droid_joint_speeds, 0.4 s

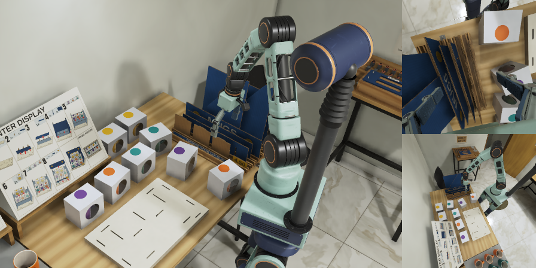R joints 47 26 0 122 6 29 -40, 323 -303 143, 7 -1 -100, 22 98 0, 138. Torso joints 444. Base. Camera -108 1189 1388, 26 -72 -64, -91 -40 9

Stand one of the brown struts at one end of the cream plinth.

[0.04, 0.01, 0.02, 0.03, 0.00, -0.06, -0.01, 0.00, -0.001, 0.000, 0.000, 0.000]
